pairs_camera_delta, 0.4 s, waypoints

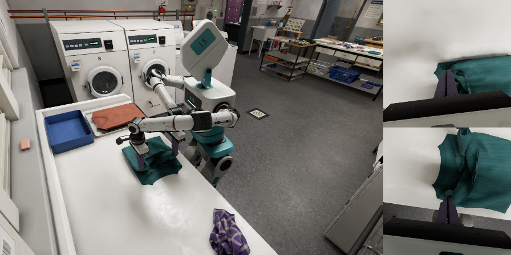R -96 143 1152, -6 82 57, -59 -49 64, 3. L -264 202 1049, -6 82 57, -59 -49 64, 2. Base. Camera 1731, 6 -82 -57

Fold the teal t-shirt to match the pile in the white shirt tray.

R: position x=+1 y=+48 z=+18 rotation rx=-0.3 ry=+0.0 rz=-0.1 grip=-2 | L: position x=+6 y=+44 z=+23 rotation rx=-0.1 ry=+0.0 rz=+0.0 grip=-1 | base forward=+0 left=+0 turn_left=+0.0
